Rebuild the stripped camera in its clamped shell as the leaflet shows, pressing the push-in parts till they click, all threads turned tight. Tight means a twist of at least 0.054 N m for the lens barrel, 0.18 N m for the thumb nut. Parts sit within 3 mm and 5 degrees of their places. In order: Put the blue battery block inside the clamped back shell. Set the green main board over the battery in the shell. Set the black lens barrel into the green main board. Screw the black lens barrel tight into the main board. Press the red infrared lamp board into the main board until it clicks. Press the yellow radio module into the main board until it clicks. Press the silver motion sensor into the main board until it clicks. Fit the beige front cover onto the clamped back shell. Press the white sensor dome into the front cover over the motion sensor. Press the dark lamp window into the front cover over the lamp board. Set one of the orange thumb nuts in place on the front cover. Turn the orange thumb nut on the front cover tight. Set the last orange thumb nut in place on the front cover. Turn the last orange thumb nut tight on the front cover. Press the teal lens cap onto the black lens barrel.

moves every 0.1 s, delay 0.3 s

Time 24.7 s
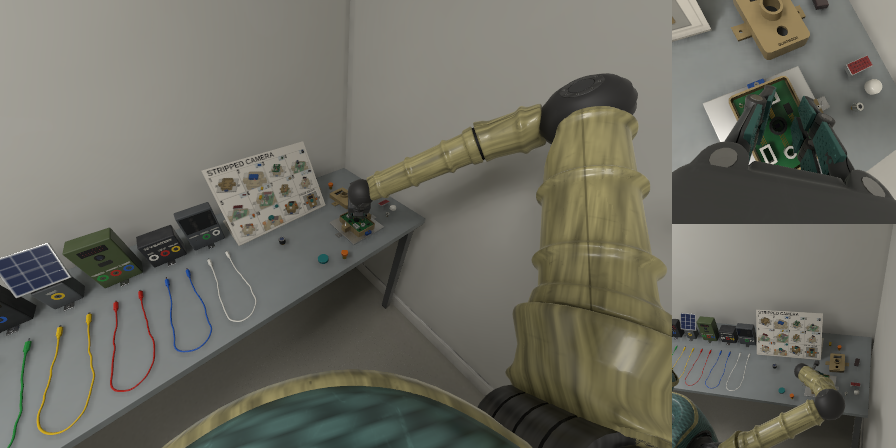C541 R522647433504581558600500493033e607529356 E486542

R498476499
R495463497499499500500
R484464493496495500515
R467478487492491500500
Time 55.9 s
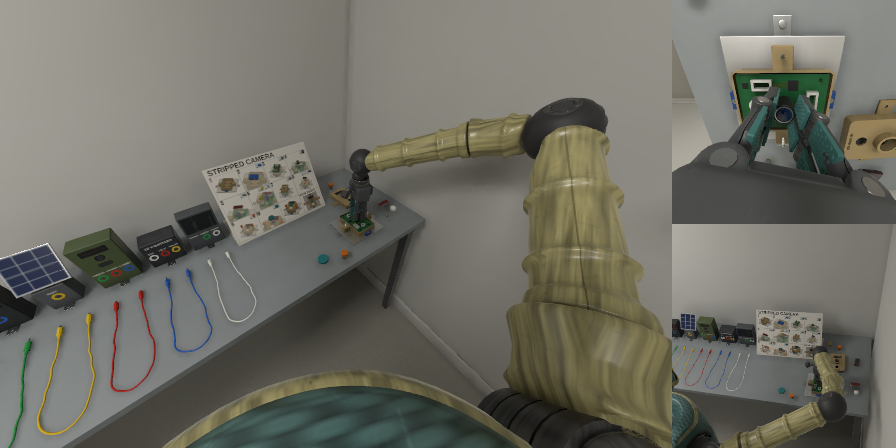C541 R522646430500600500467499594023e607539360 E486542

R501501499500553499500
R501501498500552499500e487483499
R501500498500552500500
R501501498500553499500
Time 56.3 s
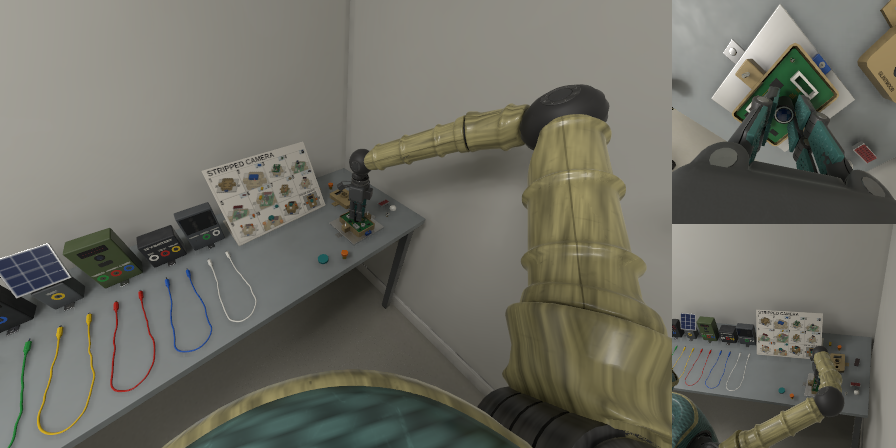C541 R522647430500600500553500585023e603534360 E486542

R501501498499553499500
R501501498499553500500
R501501498499553500500e481481498
R501501498499552499500
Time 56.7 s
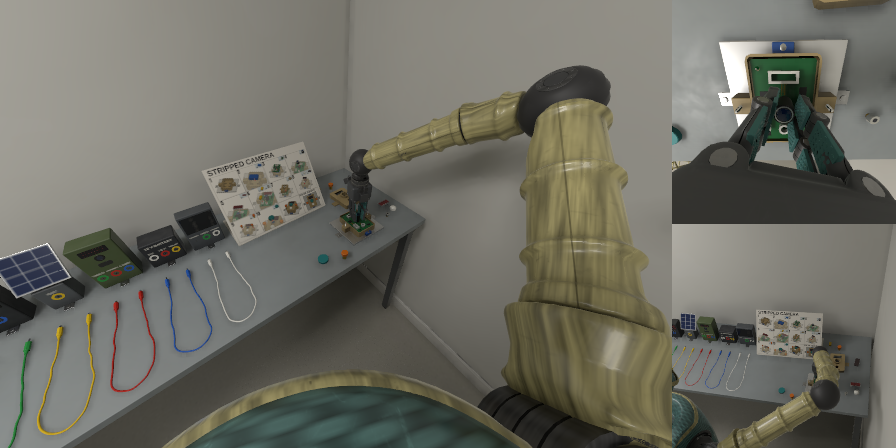C541 R522647430500600501595500532023e598527360 E486542

R501501498499553499500
R501501498499553499500
R501501498499553499500
R501501498500553499500
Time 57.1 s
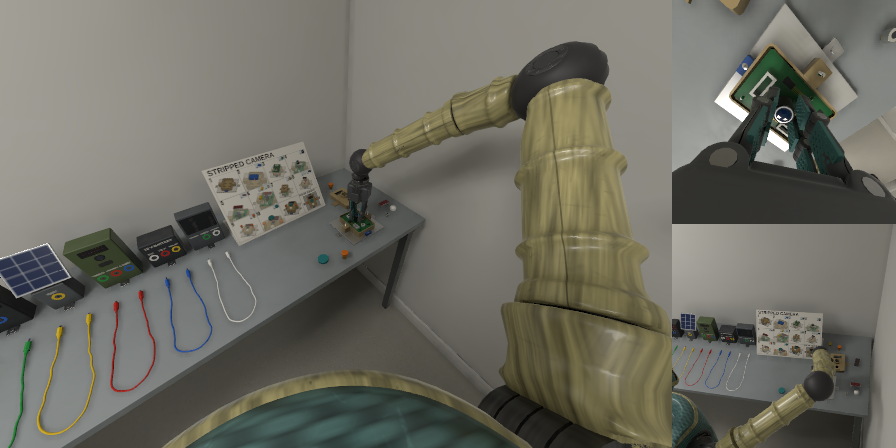C541 R522647430499600500584501446023e590519359 E486542

R501501498499552499500
R501501498499552499500e468482496
R501501498499553499500
R501501497499553499500
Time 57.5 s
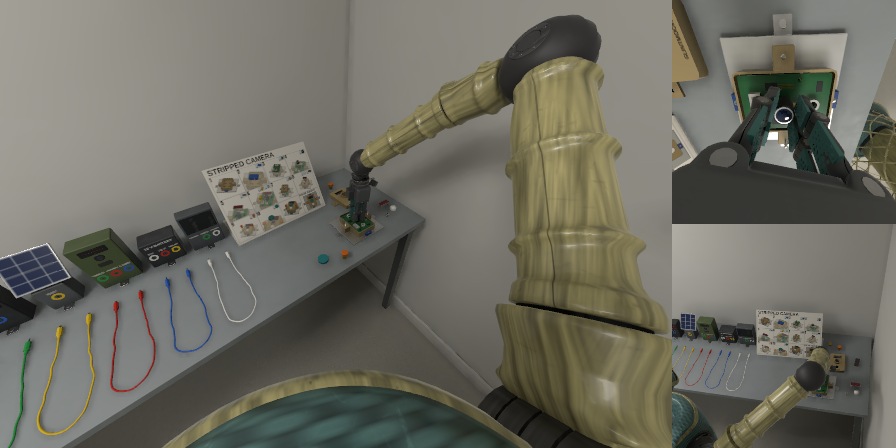C541 R522647430499600500521500402023e581512358 E486542

R501500497499552499500
R502500497499536499500
hold
hold
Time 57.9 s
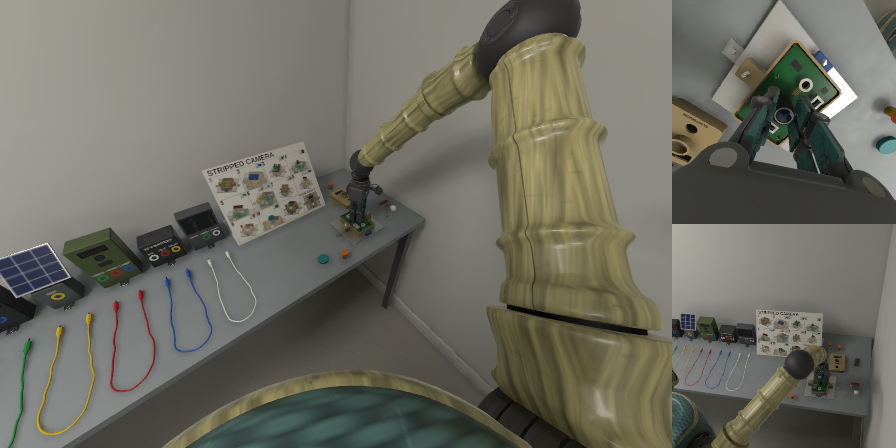C541 R522647430499600500454500411024e568505356 E486542

hold
hold
hold
hold
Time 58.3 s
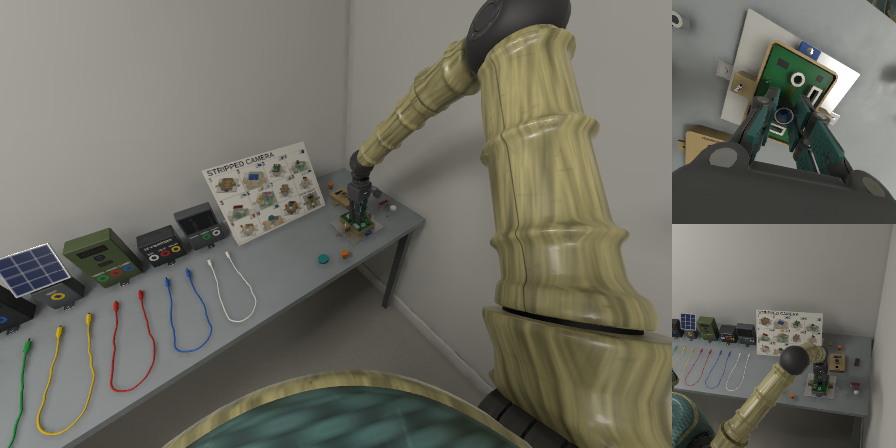C541 R522647430499600500429500429023e562503355 E486542

hold
R501501498500501499510
hold
R501500498499501500500
hold
R499500500
R498500500
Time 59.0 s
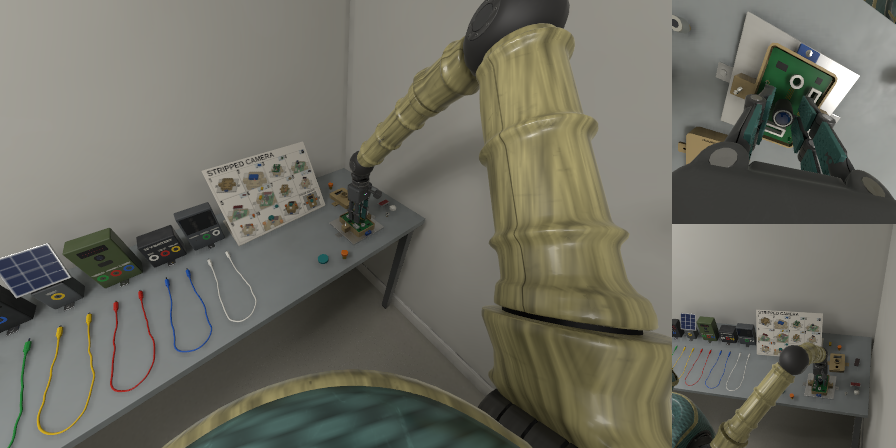C541 R522647430500600501429500430033e561503355 E486542

hold
hold
hold
hold
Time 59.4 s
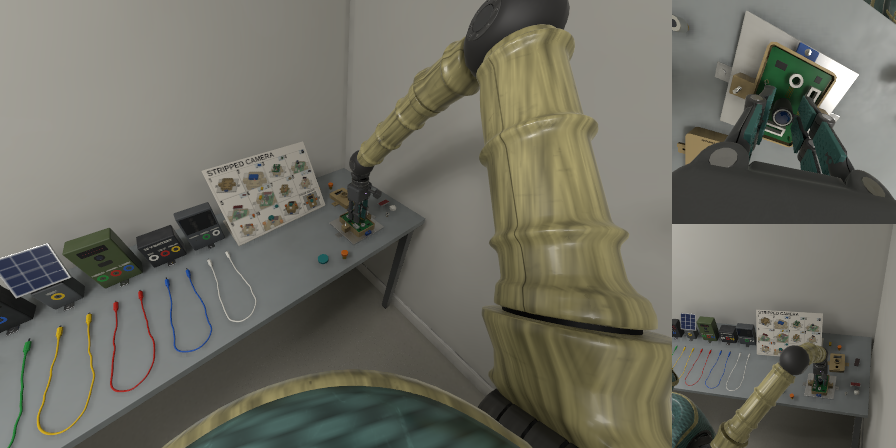C541 R522647430500600500428500430033e562503355 E486542

R500491499
R502481500
R506468505
R512462513500501500533
R523477525500503500500
R533497535500504500500
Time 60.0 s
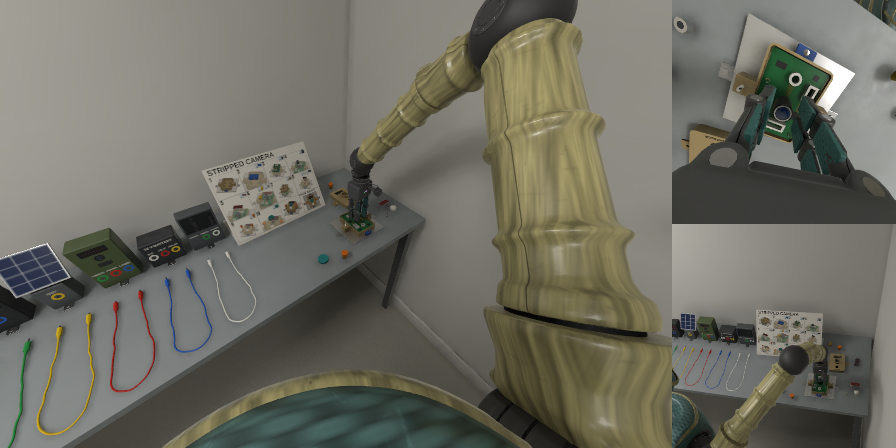C541 R522643430500600500428500430033e562501354 E486542

R538509540500504500500
R538510541500504500500
R537509539500504499500e509528516
R536509538501504499500e507529516
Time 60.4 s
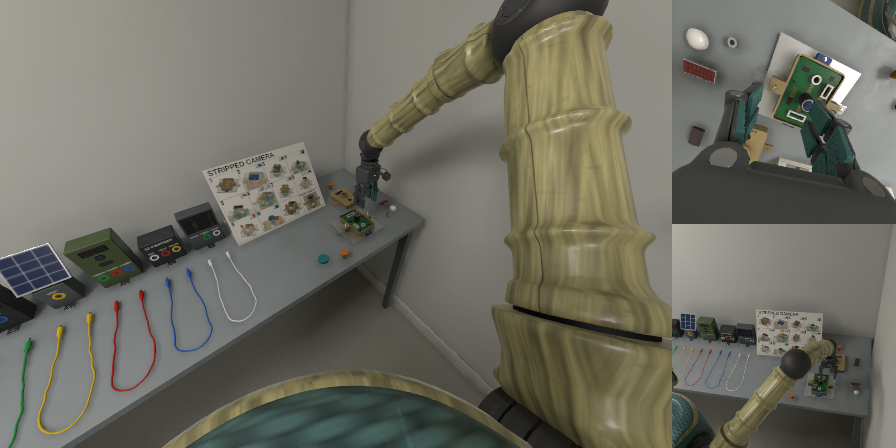C541 R532633440499600500426500433067e570501353 E486542

R534512536501504500500e510532516
R530516532501503500500e517536515
R519521520e514530512
R507523507501501500500e505520508
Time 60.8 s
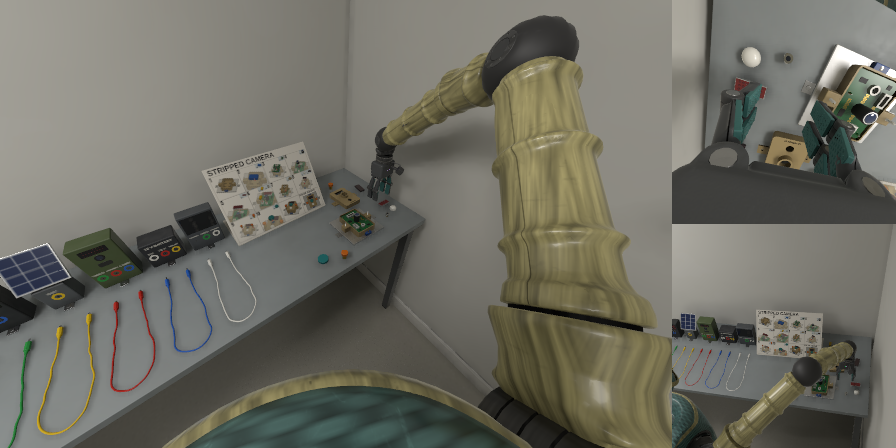C541 R549637458500600500422499437066e575514360 E486542

R498515500e500510505
R497507499
R499503499
hold
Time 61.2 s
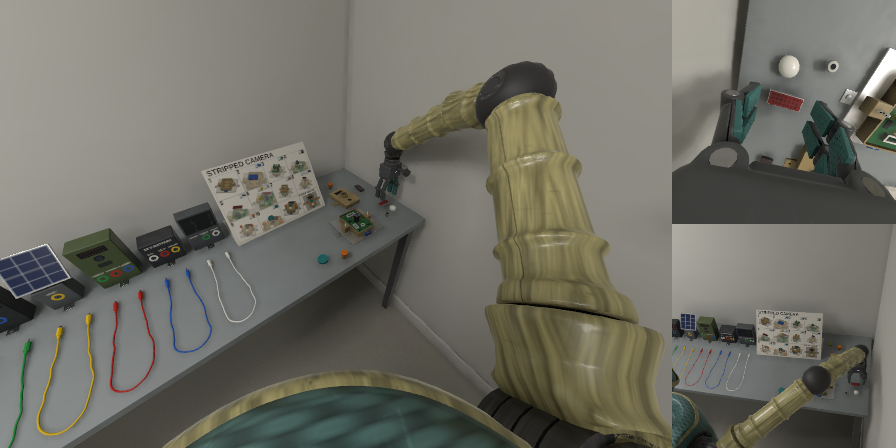C541 R557646467499600500420499440066e580527365 E486542

hold
hold
hold
R499499500
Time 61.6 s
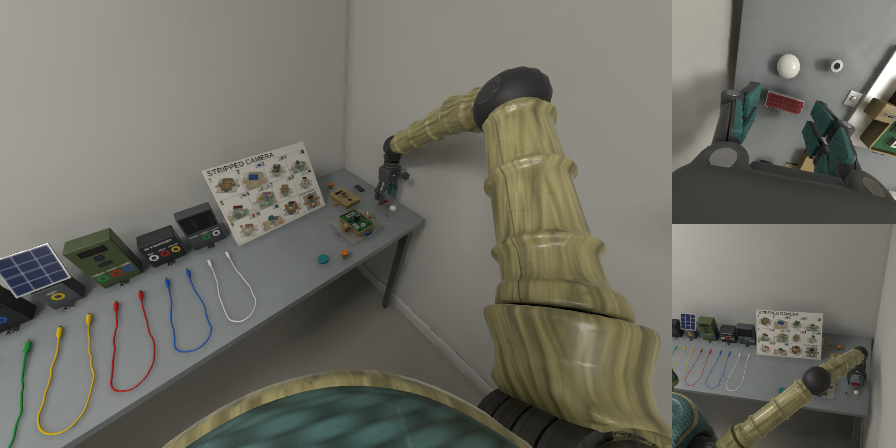C541 R557648467499600500420499440066e580528366 E486542

hold
R499499500
hold
R500499500
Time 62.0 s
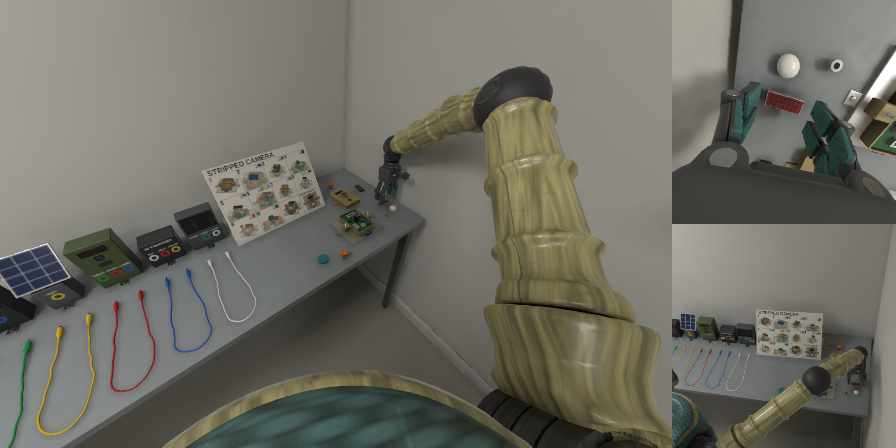C541 R557648467499600500420500440066e580528366 E486542

hold
hold
R499504499
R499510499500500499500
R499515499
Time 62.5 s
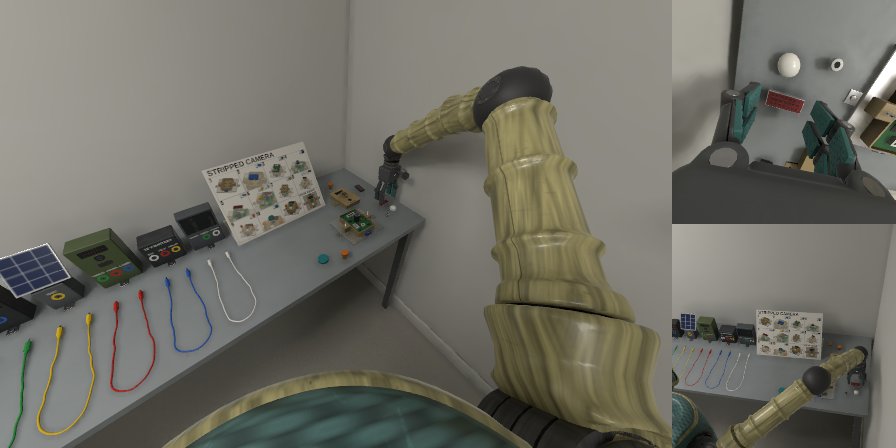C541 R557648467499600500420500440066e580528366 E486542

R499516500
R500513499
R500508499
hold
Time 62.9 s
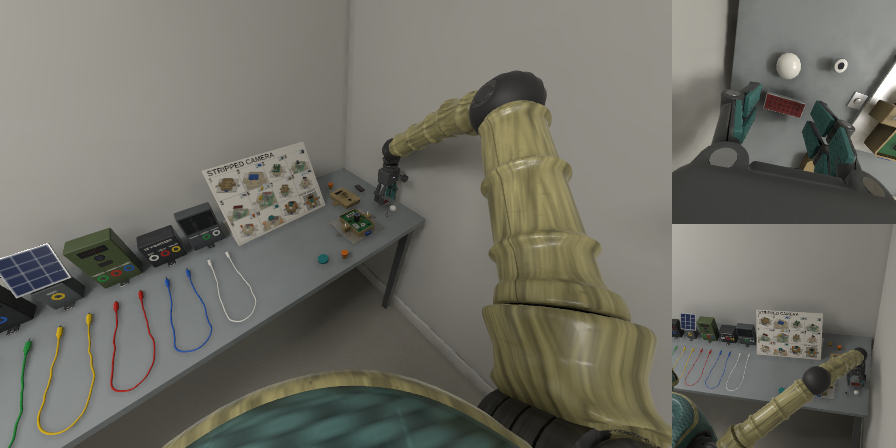C541 R557651467500600500420500440066e579530367 E486542

R499500500
hold
hold
R500499500500501500478
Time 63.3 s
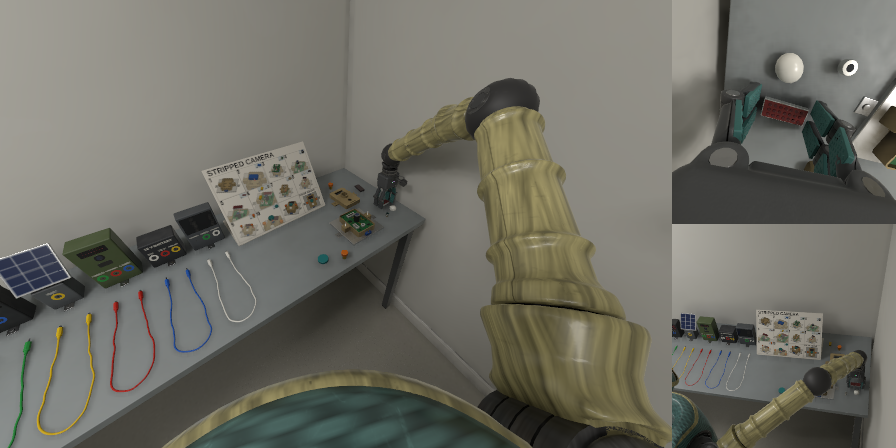C541 R557656467500600500420500440066e579533368 E486542

hold
hold
hold
hold
hold
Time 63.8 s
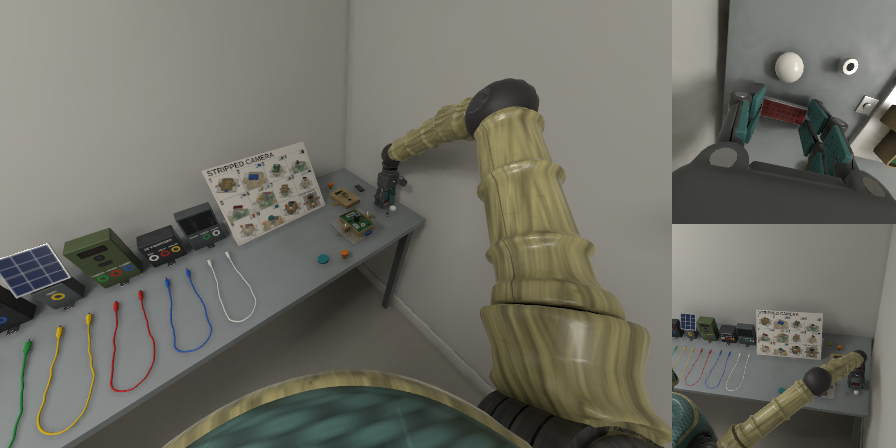C541 R557656467500600500419500441055e579533368 E486542

R500491499
R499480499500499500500
R498464499500498500500
R497456498499496500500
R495466496499490500500
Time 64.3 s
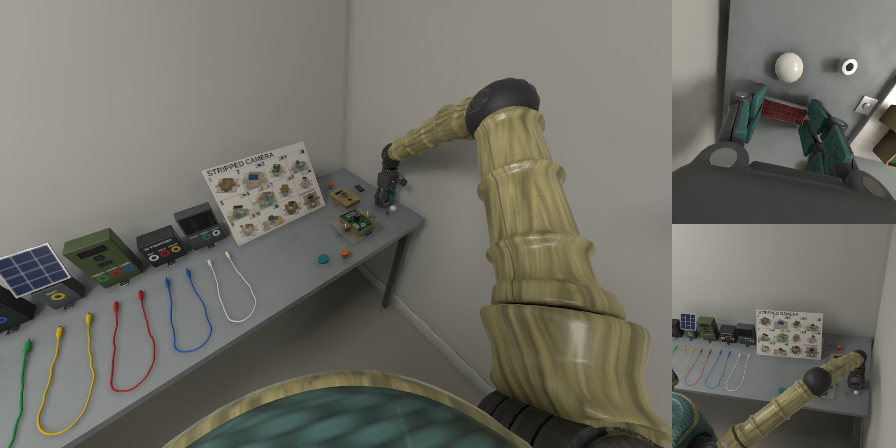C541 R557655467500600500419500441055e579532367 E486542

R493484494500484500500
R492496494500481500500
R491498495500481500500
R491498494500481500500
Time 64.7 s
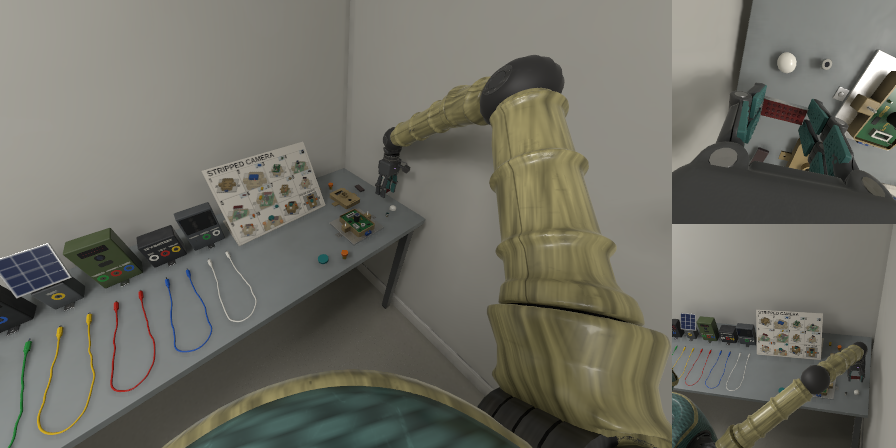C541 R556639466500600500425500434055e581523364 E486542

R490497493500481500500
R491498493500482500500
R491499494500482500500e501498499
R491499494500481500500
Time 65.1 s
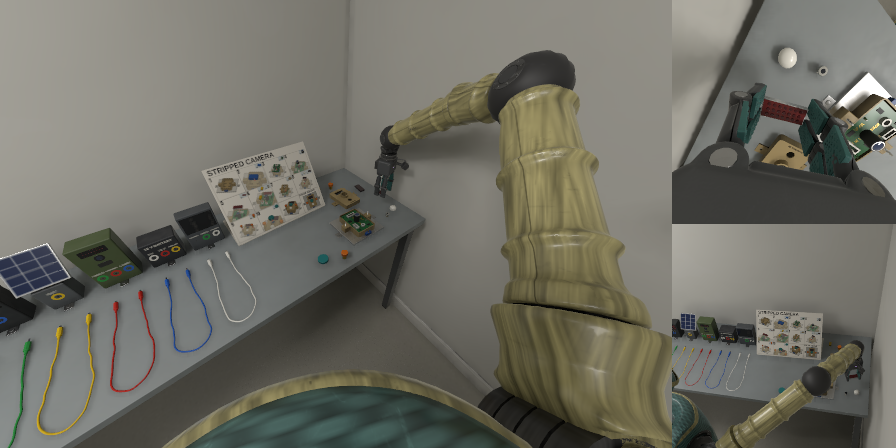C541 R552638463500600500447500415055e583522363 E486542

R491498494500481500500
R491498494500482500500
R491499494500482501500
R491499493500481500500
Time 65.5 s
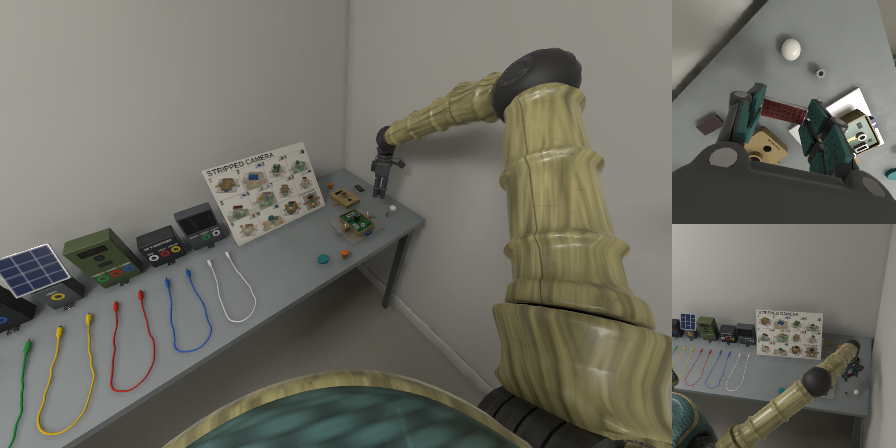C541 R548638461500600500474500404055e585521362 E486542

R491498493500481500500
R491498494500481500500
R491499494500482500500
R491499494500482500500
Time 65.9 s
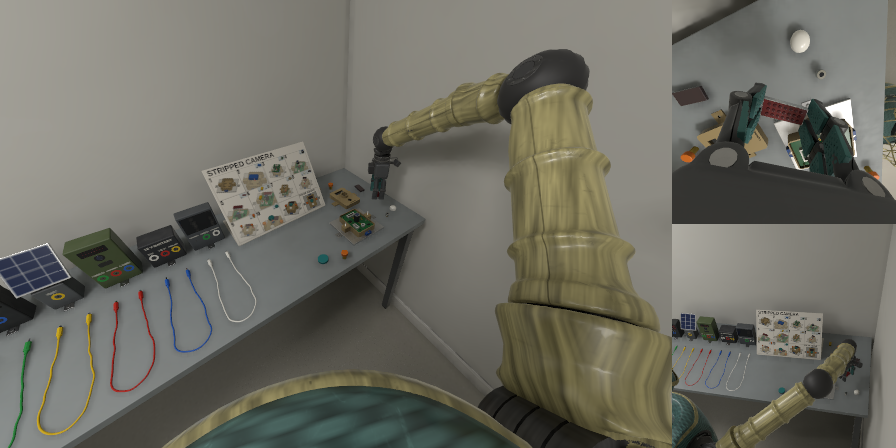C541 R545638458500600500498500400055e587522361 E486542

R491498494500481500500
R491498494500481500500
R491498493499482500500
R492498493500482500500
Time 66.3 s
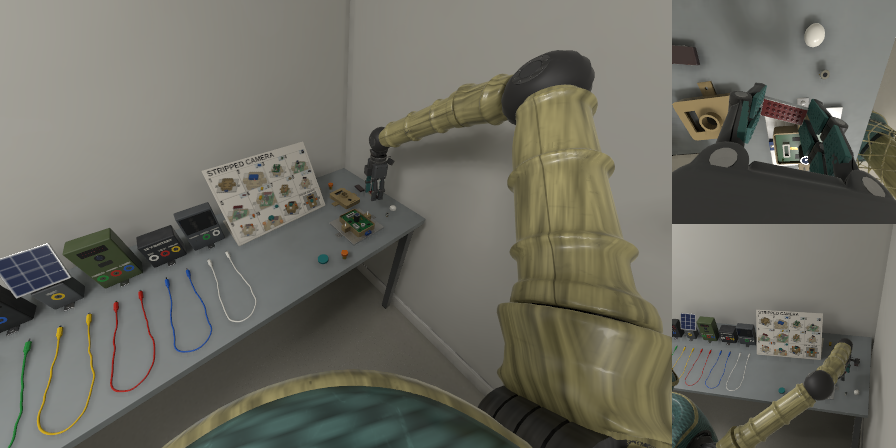C541 R541637455500600500530500405055e589522361 E486542

R491498494500481500500
R491498494500481500500
R491499494500481501500
R491499494500481501500
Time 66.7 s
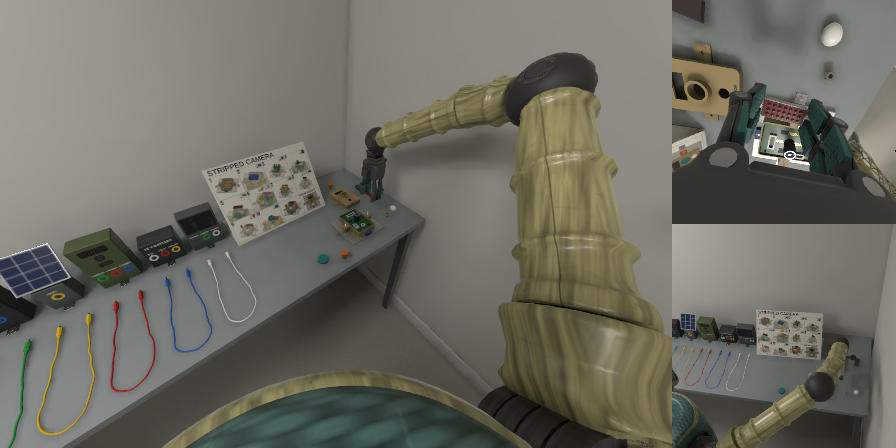C541 R537636453500600500556500417055e591523360 E486542

R491498494500482500500
R491498493500482500500
R491498493500481500500
R491498494500481500500
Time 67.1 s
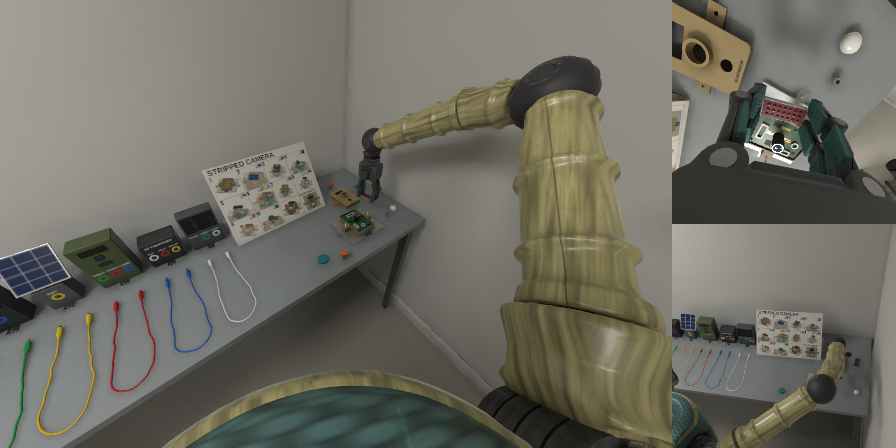C541 R533636450500600500578500438055e593524360 E486542

R492498494500482500500e499499500
R491499494500482500500
R490498494500481500500
R491498494500481500500
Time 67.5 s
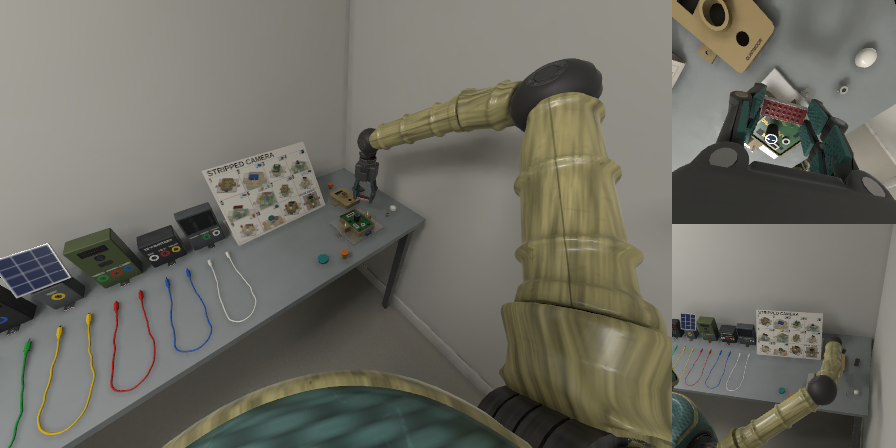C541 R529635448500600500593500462055e594525361 E486542

R492498494500482500500
R491499494500482500500
R491499493500481500500
R491499493500481500500
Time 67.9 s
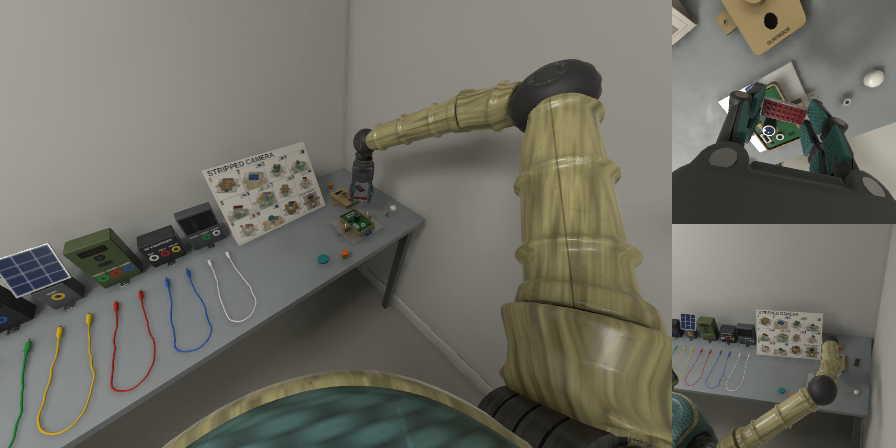C541 R525635445500600500600500490055e594525361 E486542

R491498494500481500500
R491498494500482500500
R491499494500482500500
R491499494500481500500
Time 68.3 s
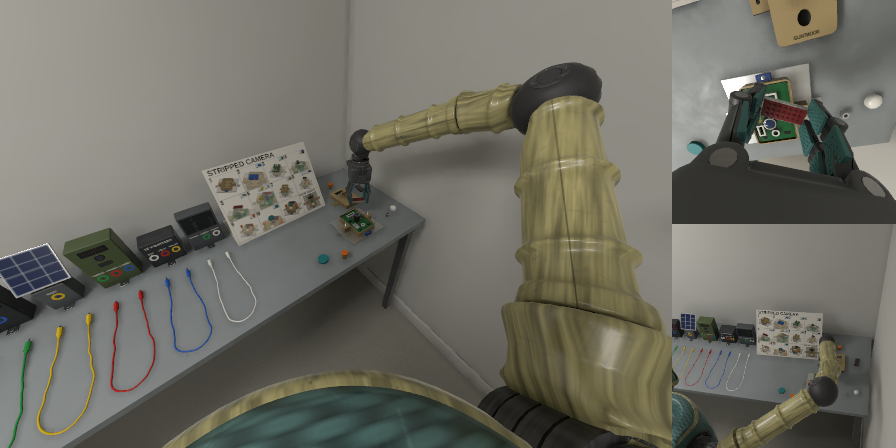C541 R522635442500600500598500519055e595526361 E486542

R492500494500482500500
R494509495500487500500
R496517497500491500500
R498514498
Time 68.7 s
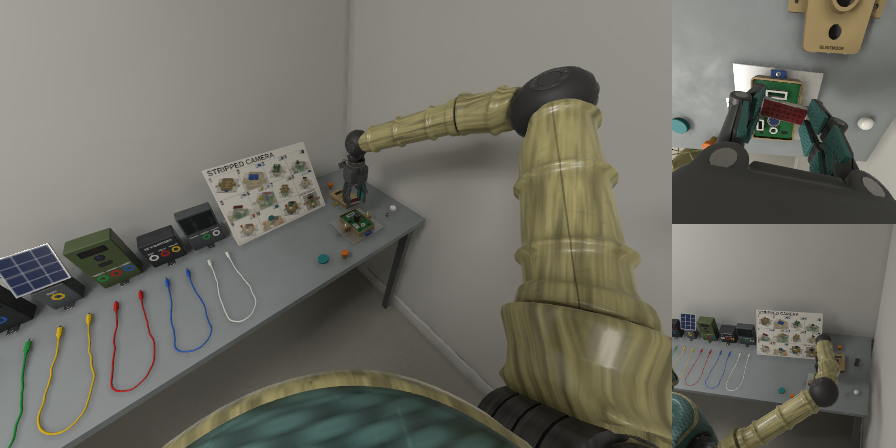C541 R518634440500600500588500547055e595528361 E486542

R499504499
hold
hold
R499506500
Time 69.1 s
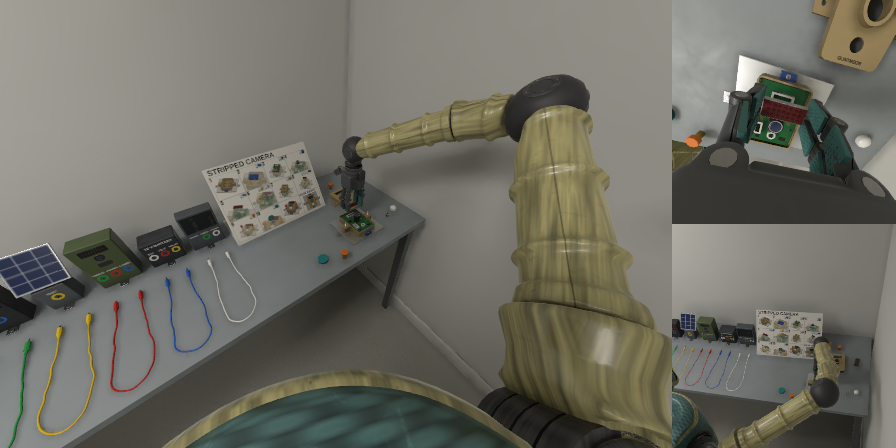C541 R516640438500600500581500559055e595530362 E486542

R500512500
R500512500
R499508500
R499504500
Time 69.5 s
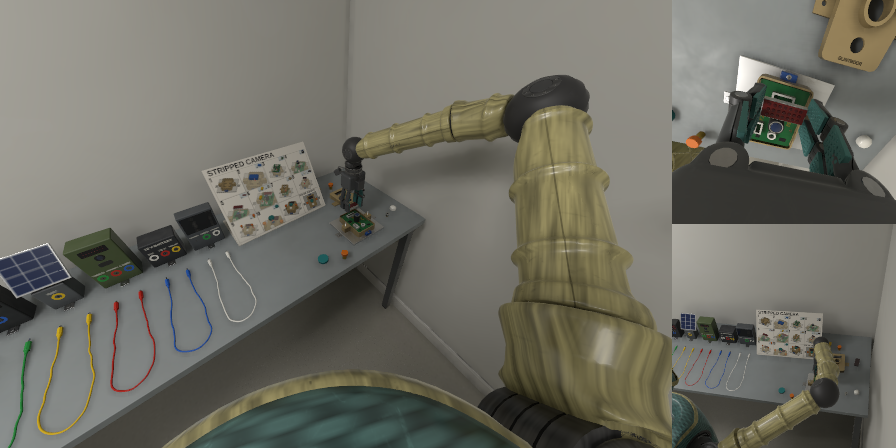C541 R516640438500600500581500559055e594531363 E486542

hold
hold
hold
hold
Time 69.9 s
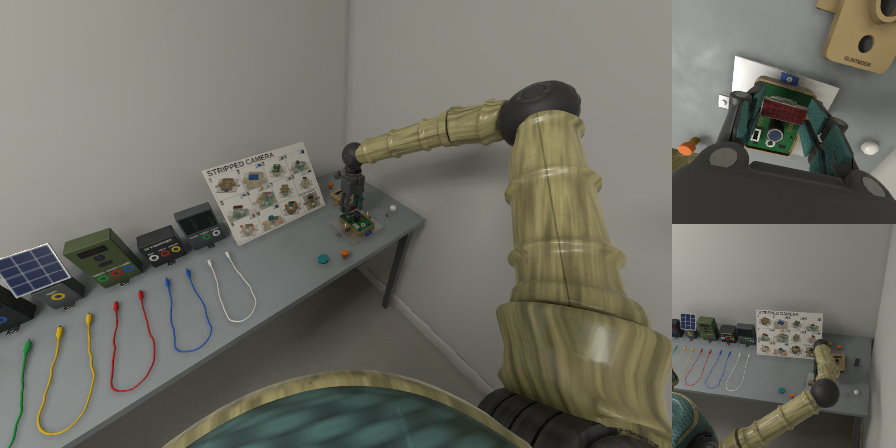C541 R516644438500600500581500559055e594533364 E486542

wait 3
R500504498
R500508497
R500508498
R499506499
R499505499
R499504500
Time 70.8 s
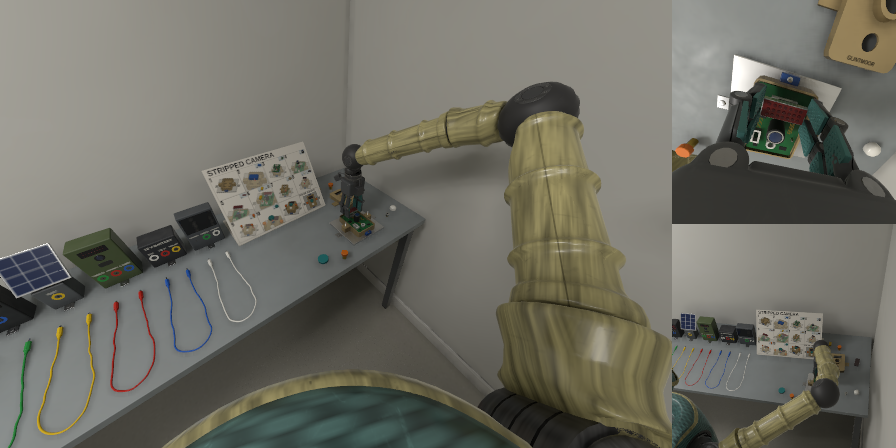C541 R516646438500600500581500559055e594534364 E486542

R500503500
hold
hold
hold
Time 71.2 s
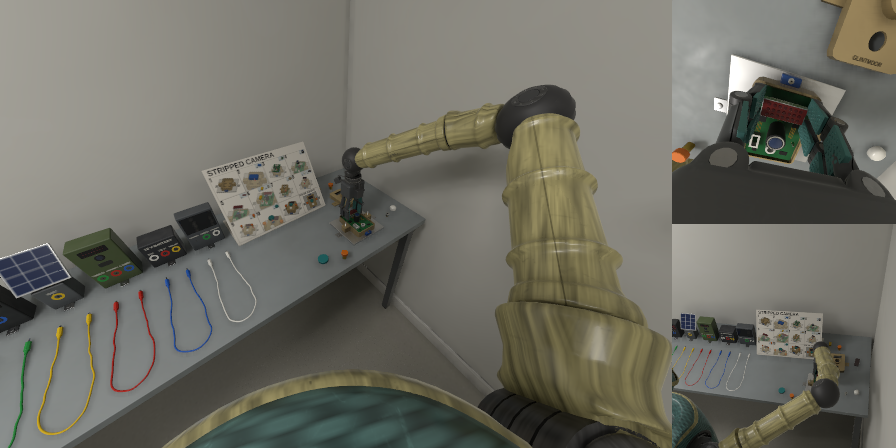C541 R516649438500600500581500559055e593535365 E486542

hold
R499501499
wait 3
R500504499
R500507499
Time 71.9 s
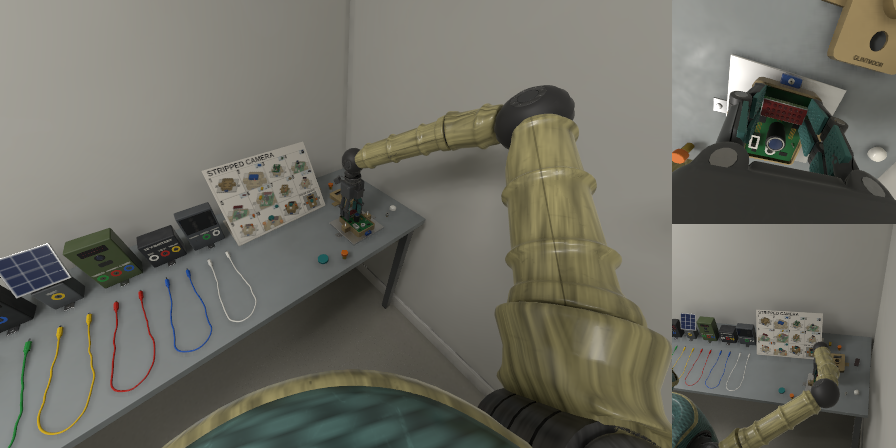C541 R516649438500600500581499559055e593535365 E486542

R500511499
R500514499
R500517499
R500520499
R499519499
hold
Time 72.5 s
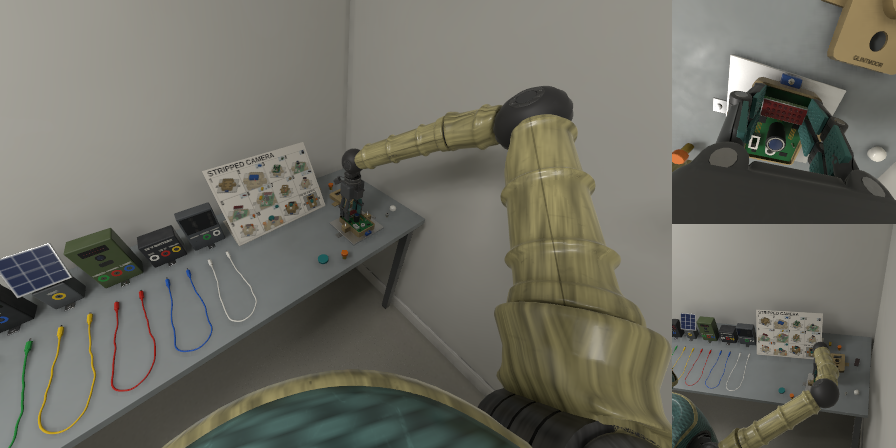C541 R516649438500600501581499559055e593535366 E486542

hold
R499512499499500499500
R499507499
R499502499
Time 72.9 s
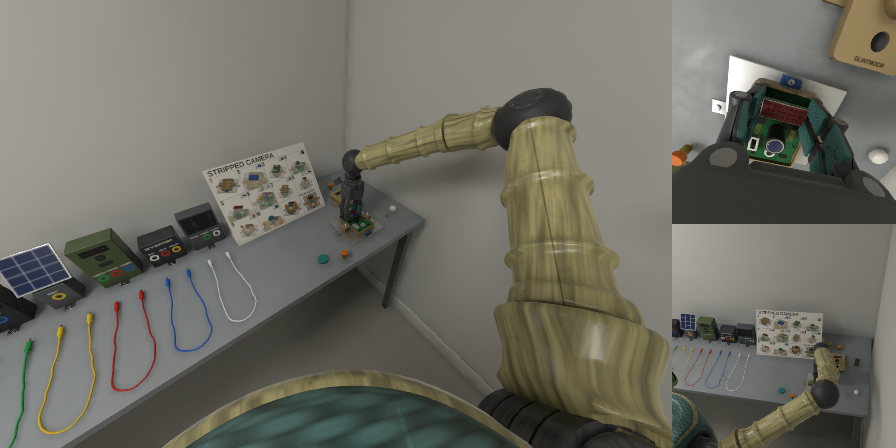C541 R516650439499600501581500559055e593536366 E486542

R499498499
R499497499
R500497499
hold
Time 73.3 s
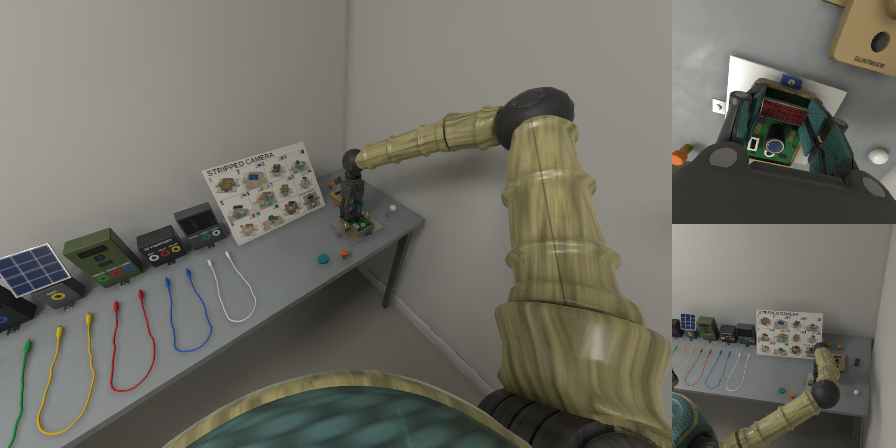C541 R516650438500600501581500559055e594535365 E486542

hold
hold
hold
hold
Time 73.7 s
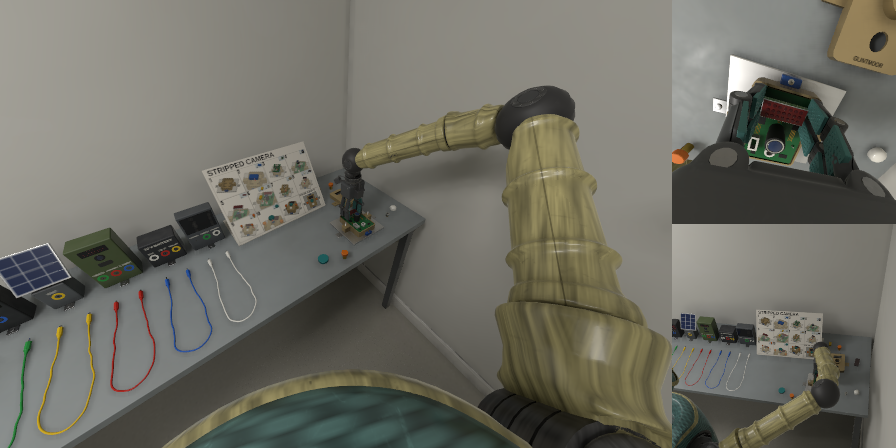C541 R516649438500600500581500559055e594535365 E486542

hold
hold
R500501499
R500503499
R500503499
R500501499499500500510
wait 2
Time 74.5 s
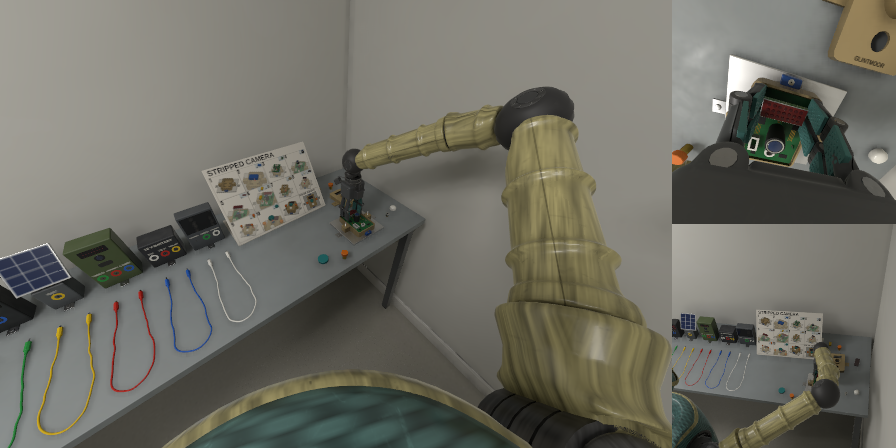C541 R516650438500600500581500559055e594535365 E486542

R499500500
R499498500
R499491500
R499482500
